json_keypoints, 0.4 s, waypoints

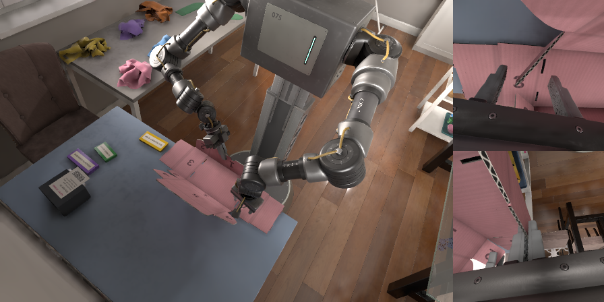R 351 -42 64, 6 57 -82, -100 -3 -9, 3. L 479 146 59, -15 -6 -99, -9 -99 8, 62. Base. Camera 961 304 1016, -53 -30 -79, -60 79 10
{"right": {"points": [344.1, -109.8, 162.5, 362.5, -41.2, 65.1, 340.1, -41.9, 63.0]}, "left": {"points": [496.7, 153.2, 177.3, 475.0, 104.8, 62.1, 482.2, 186.4, 55.7]}, "base": [0.0, 0.0, 0.000]}

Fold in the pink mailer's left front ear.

{"right": {"points": [344.3, -111.0, 161.1, 361.0, -41.8, 64.0, 341.1, -42.5, 62.1]}, "left": {"points": [489.7, 135.1, 163.0, 469.3, 116.5, 45.8, 471.2, 137.0, 44.0]}}
